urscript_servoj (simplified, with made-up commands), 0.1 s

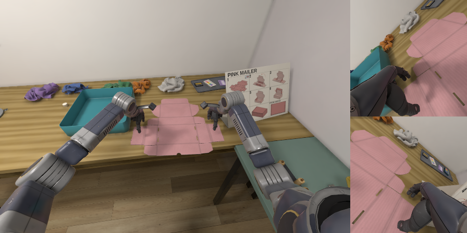R joints 38 48 -42 74 26 -80 12, 609 -310 45, -11 2 -99, 99 -12 -11, 73, tips 15 3 124, 23 90 126, 6 90 125, -10 40 66, -22 39 60. L joints 13 66 -64 57 40 -70 31, 657 71 47, -11 2 -99, -98 13 12, 73, tips 15 -3 124, 23 -90 126, 6 -91 125, -10 -40 66, -22 -39 60. Torso joints 536. Base. Head -10 43. Camera 117 -16 602, 71 -13 -69, -18 -98 0
right: servoj([0.6651, 0.8396, -0.7397, 1.2937, 0.4540, -1.3928, 0.2161])
right: rq_move(62)
right: set_thumb([0.015, 0.003, 0.124])
right: set_index([0.023, 0.090, 0.126])
right: set_middle([0.006, 0.090, 0.125])
right: set_ring([-0.010, 0.040, 0.066])
right: set_little([-0.022, 0.039, 0.060])
left: servoj([0.2257, 1.1456, -1.1225, 0.9981, 0.7015, -1.2173, 0.5406])
left: rq_move(61)
left: set_thumb([0.015, -0.003, 0.124])
left: set_index([0.023, -0.090, 0.126])
left: set_middle([0.006, -0.091, 0.125])
left: set_ring([-0.010, -0.040, 0.066])
left: set_little([-0.022, -0.039, 0.060])
set_torso([0.536])
set_base([0.000, 0.000, 0.0000])
set_head([-0.1812, 0.7580])

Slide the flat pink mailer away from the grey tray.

right: servoj([0.6646, 0.8154, -0.7440, 1.2717, 0.4399, -1.3507, 0.2071])
right: set_thumb([0.015, 0.002, 0.124])
right: set_index([0.023, 0.090, 0.125])
right: set_middle([0.006, 0.091, 0.125])
right: set_little([-0.021, 0.039, 0.060])
left: servoj([0.2167, 1.1164, -1.1255, 0.9565, 0.6812, -1.1588, 0.5304])
left: rq_move(62)
left: set_thumb([0.015, -0.002, 0.124])
left: set_index([0.023, -0.090, 0.125])
left: set_little([-0.021, -0.039, 0.060])
set_base([0.000, 0.000, -0.0002])
set_head([-0.1825, 0.7583])
